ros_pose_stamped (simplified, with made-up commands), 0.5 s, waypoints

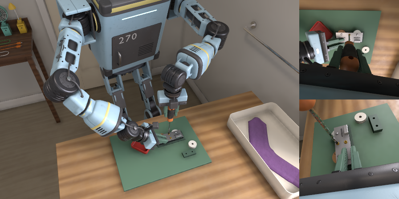R 489 -89 46, 15 75 -65, 98 -20 0, 10. L 471 -50 189, -1 1 -100, 41 91 0, 32. Base. Camera 993 -450 942, -61 35 -72, 51 86 -1
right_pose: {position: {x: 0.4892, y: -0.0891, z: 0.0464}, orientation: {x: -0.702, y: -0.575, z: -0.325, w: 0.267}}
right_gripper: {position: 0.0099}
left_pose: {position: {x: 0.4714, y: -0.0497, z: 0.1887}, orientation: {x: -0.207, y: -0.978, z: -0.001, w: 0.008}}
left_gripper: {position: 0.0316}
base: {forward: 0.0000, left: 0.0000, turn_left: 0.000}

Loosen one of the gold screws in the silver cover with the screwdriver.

right_pose: {position: {x: 0.4894, y: -0.0890, z: 0.0463}, orientation: {x: -0.703, y: -0.574, z: -0.325, w: 0.267}}
right_gripper: {position: 0.0001}
left_pose: {position: {x: 0.4714, y: -0.0499, z: 0.1849}, orientation: {x: -0.261, y: -0.965, z: -0.003, w: 0.006}}
left_gripper: {position: 0.0002}
base: {forward: 0.0000, left: 0.0003, turn_left: 0.000}
